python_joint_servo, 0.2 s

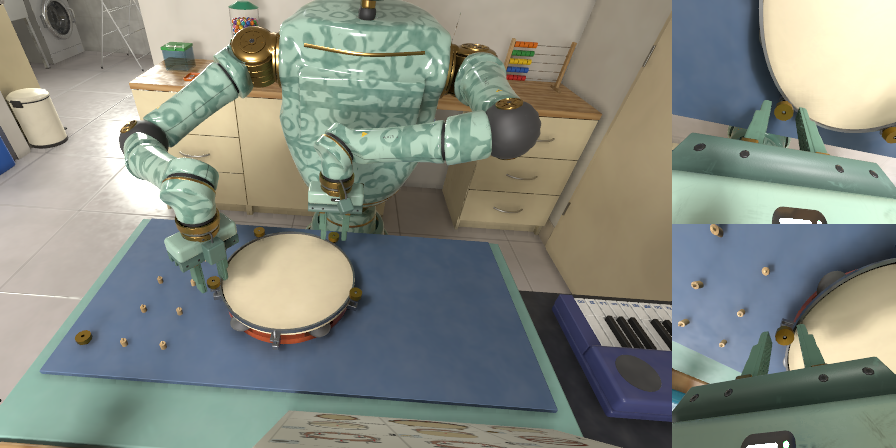R joints 64 45 -54 102 111 -127 -139, 507 -259 79, 0 0 -100, -77 64 0, 35. L joints 103 4 -107 111 111 -88 135, 347 -37 79, 0 0 -100, 2 -100 0, 34. Torso joints 253. Base. Camera 974 -22 603, -78 -1 -62, -6 100 5
right.servo_j([1.114, 0.783, -0.942, 1.776, 1.941, -2.220, -2.429])
right.gripper.move(0.035)
left.servo_j([1.792, 0.064, -1.864, 1.942, 1.932, -1.542, 2.364])
left.gripper.move(0.034)
torso.move(0.253)
base.move(0.000, 0.000, 0.000)

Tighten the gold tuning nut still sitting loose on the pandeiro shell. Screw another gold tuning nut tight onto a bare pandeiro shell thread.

right.servo_j([1.101, 0.772, -0.920, 1.773, 1.943, -2.245, -2.630])
right.gripper.move(0.003)
left.servo_j([1.813, 0.058, -1.882, 1.944, 1.932, -1.509, 2.530])
left.gripper.move(0.005)
